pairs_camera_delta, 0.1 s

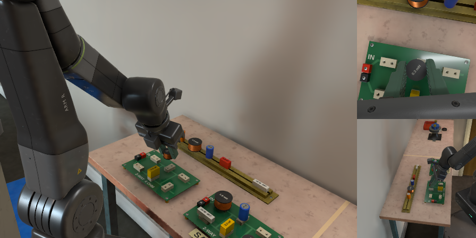R -27 87 873, 20 62 76, 85 28 -45, 27. Camera 563, 4 -88 -47

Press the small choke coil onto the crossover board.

position x=+0 y=+9 z=-16 rotation rx=-0.1 ry=-5.9 rz=-2.8 grip=-27
